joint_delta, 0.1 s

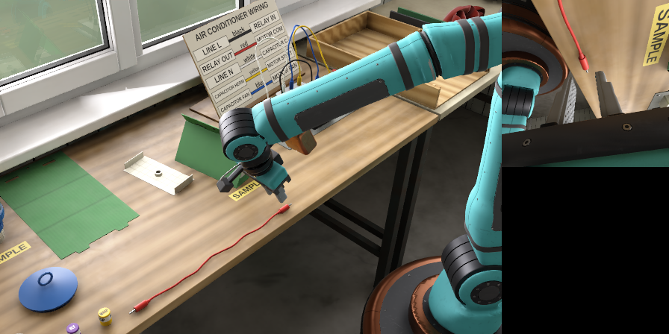R joints -37 -1 117 -17 84 144, 481 237 69, -9 -44 -90, 98 -20 0, 27. Base. Camera -52 1072 885, 47 -65 -60, -81 -58 0

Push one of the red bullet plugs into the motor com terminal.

R501506504505504516500 B500500500
